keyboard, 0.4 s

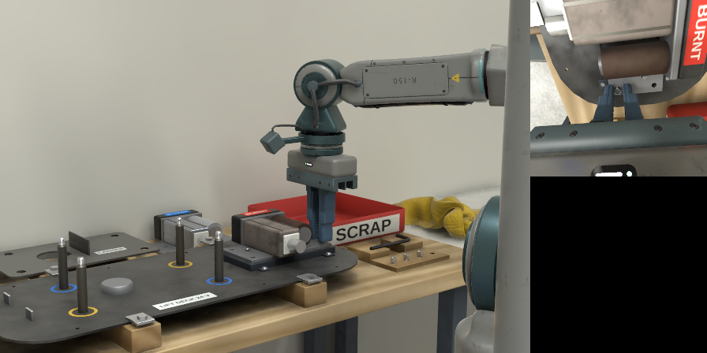R 83 327 1266, 0 100 -1, -59 0 81, 13. Camera 1192, 0 19 98, 100 0 0

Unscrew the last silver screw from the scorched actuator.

> e52
